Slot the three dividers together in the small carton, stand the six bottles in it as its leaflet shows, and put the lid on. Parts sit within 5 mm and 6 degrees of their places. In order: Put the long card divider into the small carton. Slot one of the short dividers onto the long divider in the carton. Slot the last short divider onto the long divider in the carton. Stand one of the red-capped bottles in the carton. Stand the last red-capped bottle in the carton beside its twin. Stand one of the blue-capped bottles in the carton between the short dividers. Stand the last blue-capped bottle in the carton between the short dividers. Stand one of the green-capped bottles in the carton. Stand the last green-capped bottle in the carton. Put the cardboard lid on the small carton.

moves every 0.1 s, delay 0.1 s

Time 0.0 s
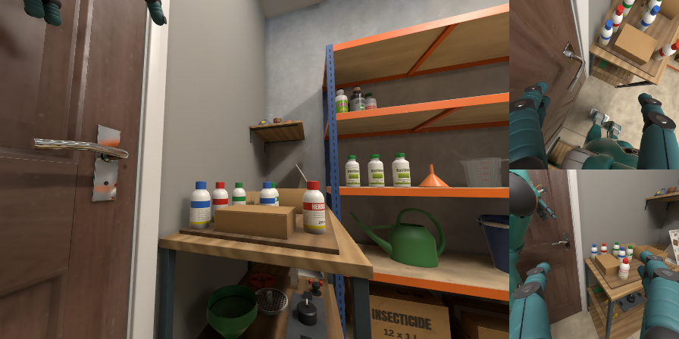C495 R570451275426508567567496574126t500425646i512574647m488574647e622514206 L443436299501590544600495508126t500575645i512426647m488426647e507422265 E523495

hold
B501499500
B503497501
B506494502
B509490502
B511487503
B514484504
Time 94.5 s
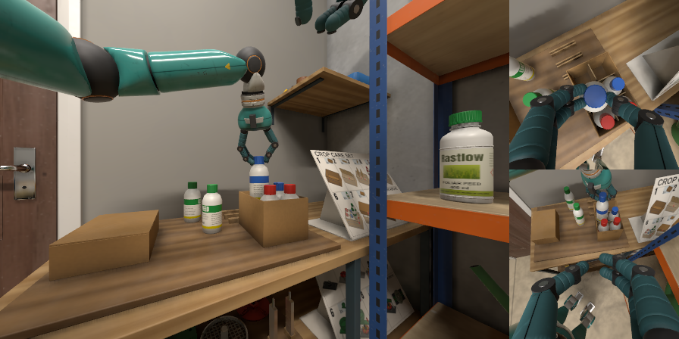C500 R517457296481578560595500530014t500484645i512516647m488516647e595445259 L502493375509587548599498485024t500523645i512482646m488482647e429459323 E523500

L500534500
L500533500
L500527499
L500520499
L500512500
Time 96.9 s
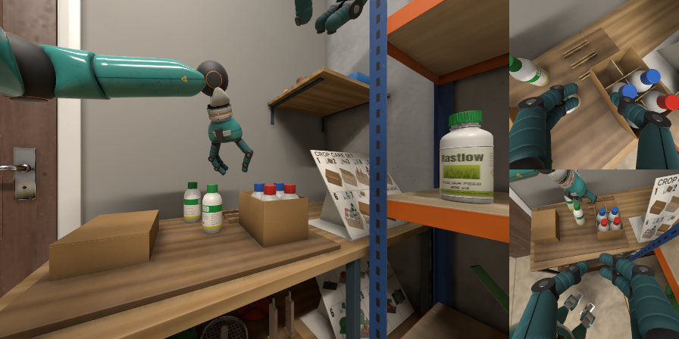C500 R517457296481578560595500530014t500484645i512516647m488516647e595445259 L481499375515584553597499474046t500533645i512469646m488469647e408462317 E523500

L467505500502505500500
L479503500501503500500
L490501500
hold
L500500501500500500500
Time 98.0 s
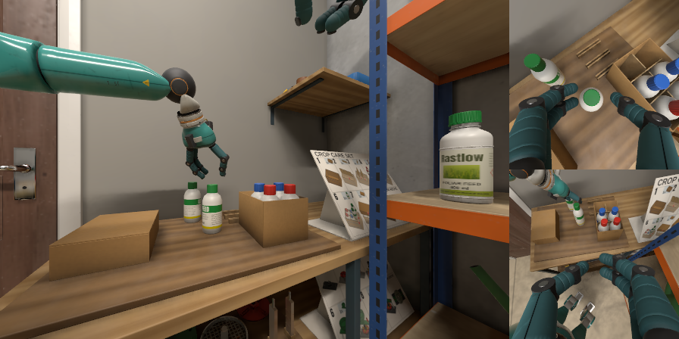C500 R517457296481578560595500530014t500484645i512516647m488516647e595445259 L468503376518582554595500468046t500533645i512469647m488469647e393460307 E523500

L498522501
L499522501
L500516500
L500509500
hold
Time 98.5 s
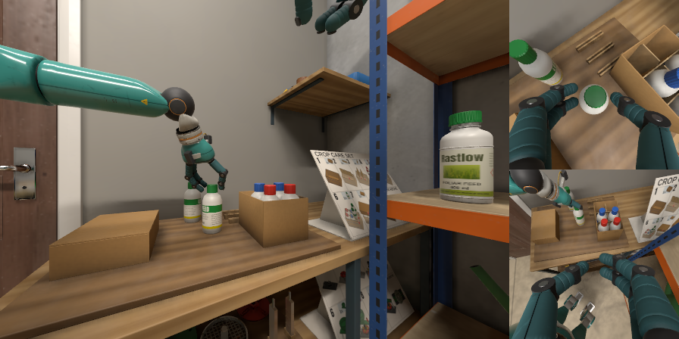C500 R517457296481578560595500530014t500484645i512516647m488516647e595445259 L467513376518582554595500468046t500533645i512469647m488469647e392463307 E523500

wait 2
Lt500495500i500506500m500505500
hold
Lt500495500i500506500m500505500
Lt500495500i500506500m500505500
Lt500495500i500506500m500505500
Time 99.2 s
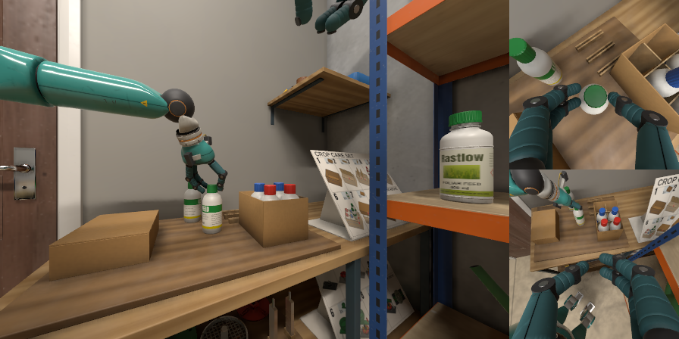C500 R517457296481578560595500530014t500484645i512516647m488516647e595445259 L467513376518582554595500468037t500528645i512474647m488474647e392464307 E523500

Lt500495500i500506500m500505500
Lt500500501i500506500m500505500
Lt500501500i500506500m500505500
Li500501500m500505500
Lt500497499i500502499m500501500
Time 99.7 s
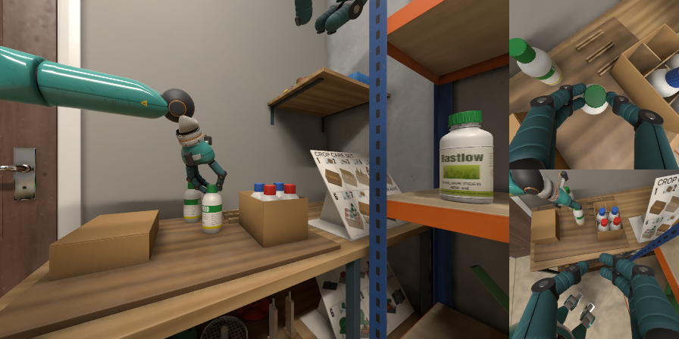C500 R517457296481578560595500530014t500484645i512516647m488516647e595445259 L467513376518582554595500468027t500525646i512481647m488480647e392464307 E523500

Lt500492498i500505498m500502499
Lt500488497i500508497m500506498
L500498500t500490497
L500494500m500506498
L500485500
L500473500t500490497i500509497m500507497
L500462500t500489497m500508497
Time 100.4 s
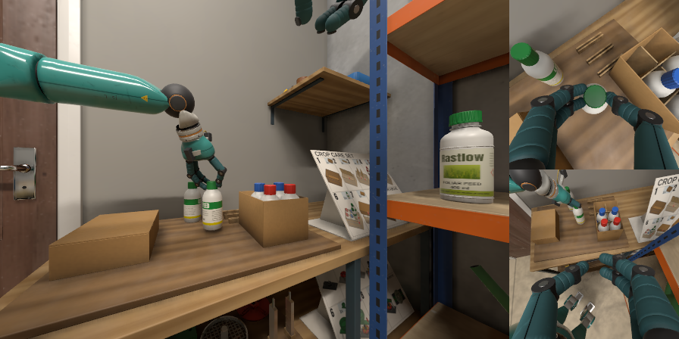C500 R517457296481578560595500530014t500484645i512516647m488516647e595445259 L467509376518582554595500468025t500523645i512482647m488481647e392463307 E523500

L500452500t500488496i500510497m500509497
L503450501
L509455503e515488508
L519465507499500500500e523491514
L529476513e532496520
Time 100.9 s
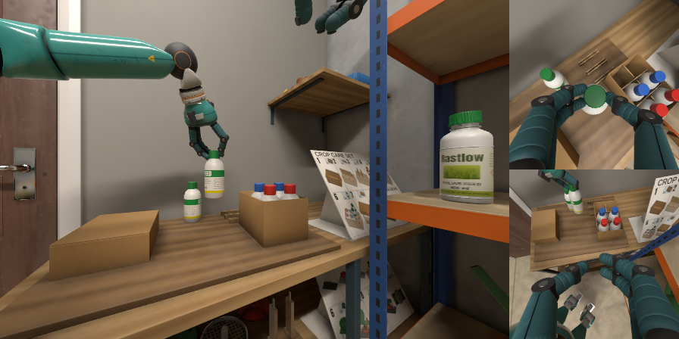C500 R517457296481578560595500530014t500484645i512516647m488516647e595445259 L470486378518582554595500469024t500523645i512482647m488481646e396457309 E523500

L539488517e540499524
L546495520500500501500e547500523
L549499521e551501521
L550498522500500500500e554499517
L548499521
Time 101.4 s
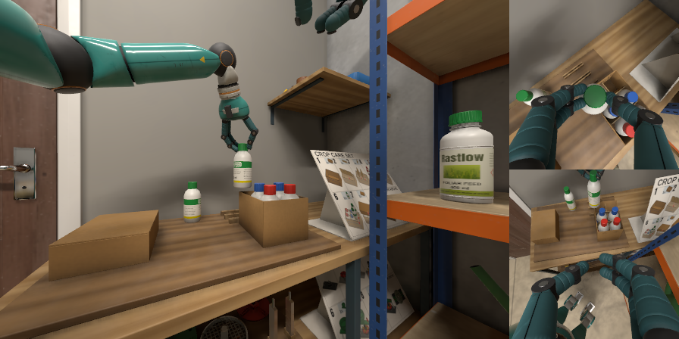C500 R517457296481578560595500530014t500484645i512516647m488516647e595445259 L492481387517583552595500468024t500523645i512482647m488481646e419456320 E523500

L544498519
L534501515
L523500510
L512499506
hold
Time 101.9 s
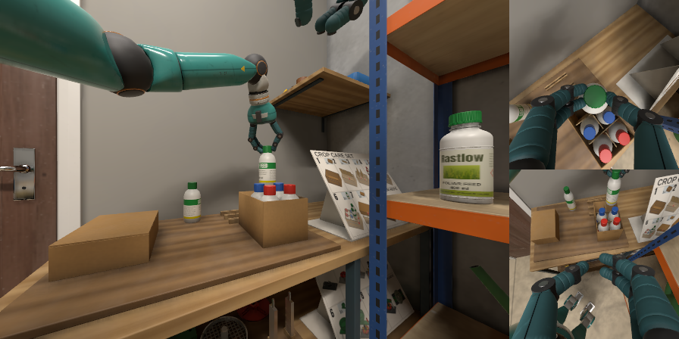C500 R517458296481578560595500530014t500484645i512516647m488516647e595446259 L511481395517583552595500469024t500523645i512482647m488481646e442456323 E523500

hold
hold
hold
L500501500
L499503500499500499500
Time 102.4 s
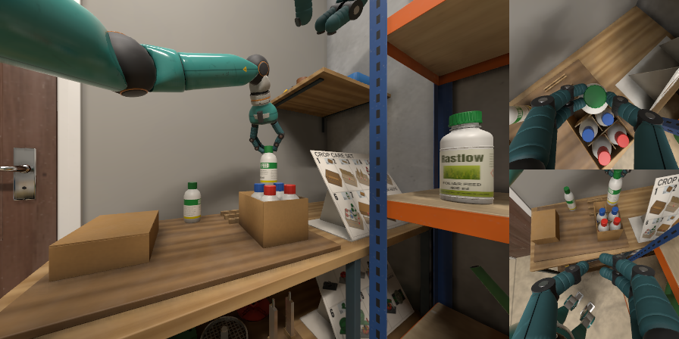C500 R517457296481578560595500530014t500484645i512516647m488516647e595446259 L511481396518583553595500468024t500523645i512482647m488481646e444456323 E523500

L499508500
L499511500499500499500
L499514500
L499514500
L500517500
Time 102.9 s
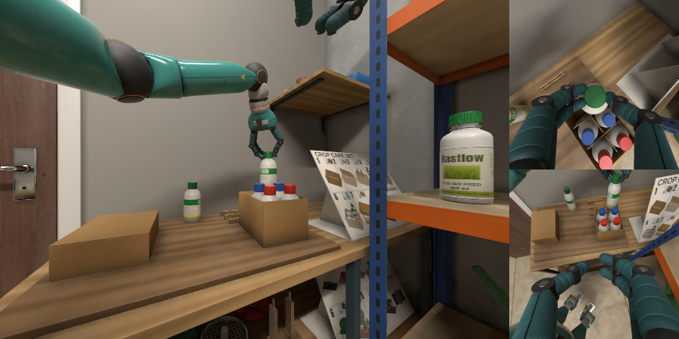C500 R517457296481578560595500530014t500484645i512516647m488516647e595446259 L511487396519584552595498468024t500523645i512482647m488481646e442459324 E523500

L500521499
L500526499
L500531500
L500534500
L500533499
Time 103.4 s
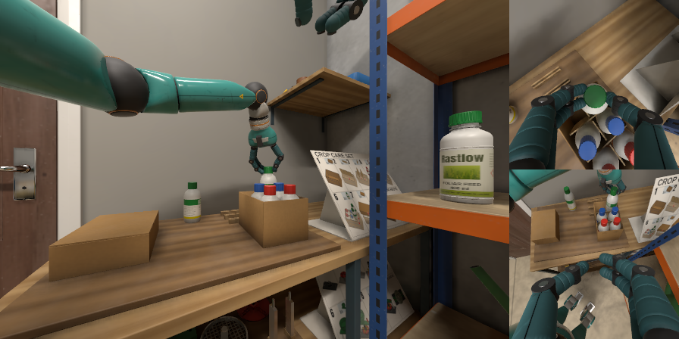C500 R517457296481578560595500530014t500484645i512516647m488516647e595446259 L511501396519584552595498468024t500523645i512482647m488481646e440465325 E523500

L500527499
L499520500
L500512500
L500506499
hold
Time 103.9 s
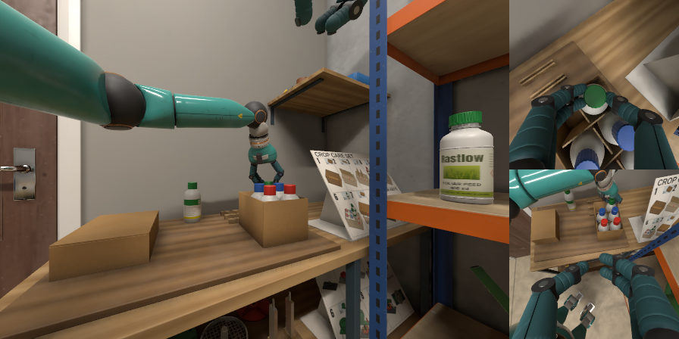C500 R517457296481578560595500530014t500484645i512516647m488516647e595446259 L511512396519583552595498468024t500523645i512482647m488481646e438471325 E523500

L499503501
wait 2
Lt500491497i500508497m500507498
Lt500497499i500503499m500502499
L499501501t500501500i500499500m500499500
L499500501t500502500i500497500m500497500
L500498500t500503500i500496500m500496500
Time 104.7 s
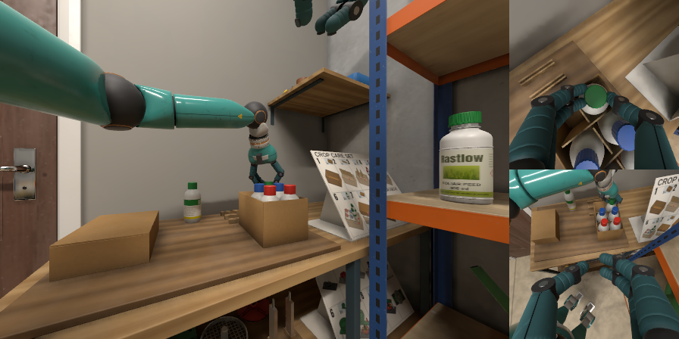C500 R517458296481578560595500530014t500484645i512516647m488516647e595446259 L511512396519583552595498468026t500525645i512482647m488481646e438471325 E523500

L500493500t500504500i500495500m500495500
L498484500t500509500i500489500m500490500
L493478501t500509500
L483477501t500505500
L471480502t500499500
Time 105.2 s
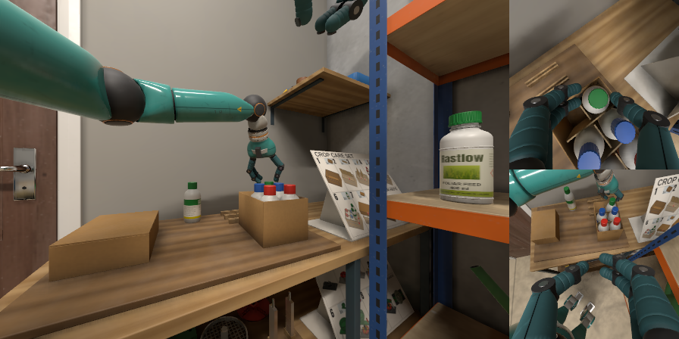C500 R517457296481578560595500530014t500484645i512516647m488516647e595446259 L510506396519584552595498468044t500533646i512472647m488472646e437468325 E523500

L459486504t500497500
L450491505501500500500
L446494505
L444496505501500500500
L444498505
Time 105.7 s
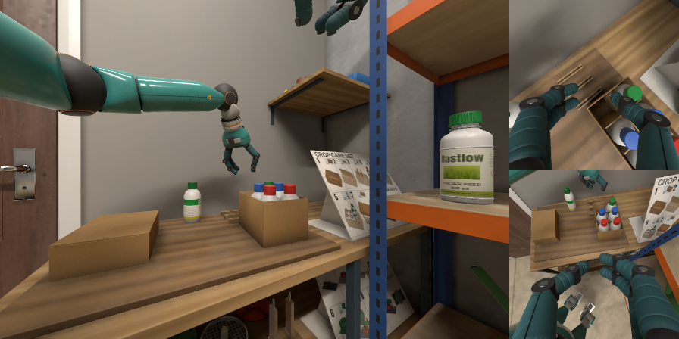C500 R517457296481578560595500530014t500484645i512516647m488516647e595446259 L488499398519583553595499468046t500533646i512469647m488469646e420465322 E523500

L445499505501500500500
L445502505
L446504505501500500500
L449505504
L455504504501500501500
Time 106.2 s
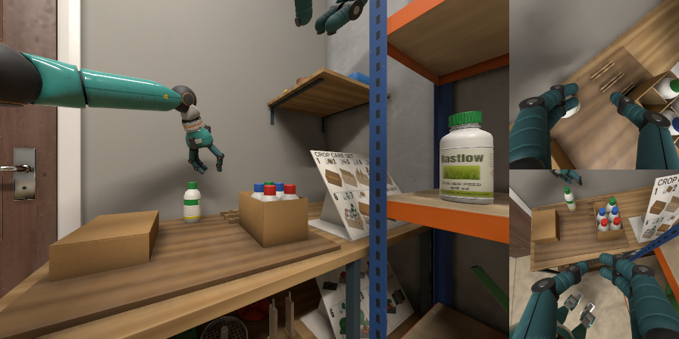C500 R517457296481578560595500530014t500484645i512516647m488516647e595446259 L458499401519582554595499468046t500532646i512469647m488469646e400465313 E523500

L467502503
L479502502
L490501501
hold
hold
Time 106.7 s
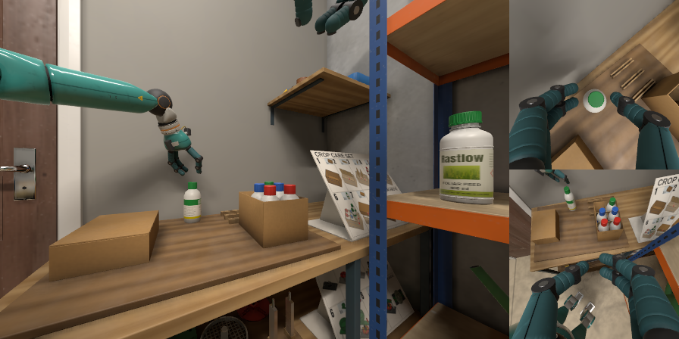C500 R517457296481578560595500530014t500484645i512516647m488516647e595446259 L442501402518582554595500468046t500532646i512469647m488469646e393464308 E523500

L501503499
L502507499
L502514499e499500500
L503521499
L502523499
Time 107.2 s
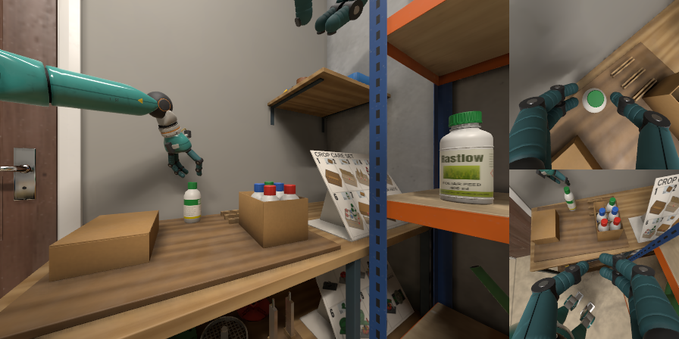C500 R517457296481578560595500530014t500484645i512516647m488516647e595446259 L443504402518582554595500468046t500532646i512469647m488469646e393464308 E523500

L500521499
L500515500
L500509500
hold
hold
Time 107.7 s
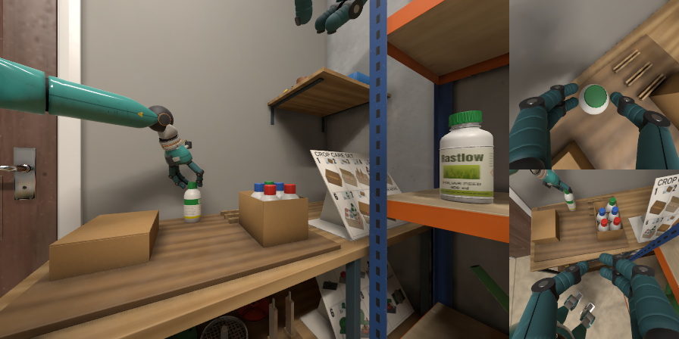C500 R517457296481578560595500530014t500484645i512516647m488516647e595445259 L444513402518582554595500468046t500532646i512469647m488469646e392466308 E523500

L500500500
hold
Lt500496500i500505500m500503501
Lt500495500m500504501
Lt500495500i500505500m500505500
Lt500495500i500505500m500506500
Lt500495500i500505500m500506500
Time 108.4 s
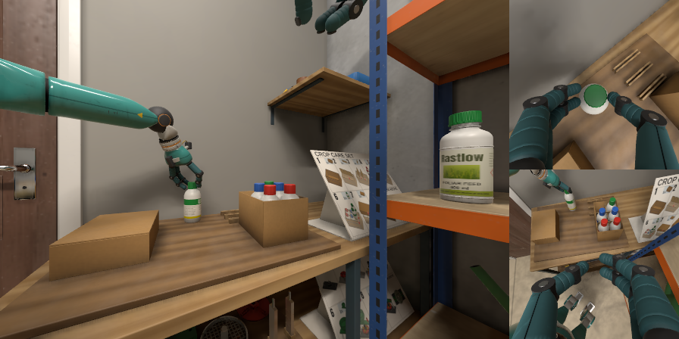C500 R517457296481578560595500530014t500484645i512516647m488516647e595445259 L444513402518582554595500468037t500528646i512474647m488473647e392466308 E523500

Lt500495500i500505500m500505500
Lt500497500i500505500m500506500
Lt500501500i500505500m500506500
Lt500501500i500506500m500506500
Lt500496499i500501499m500502499
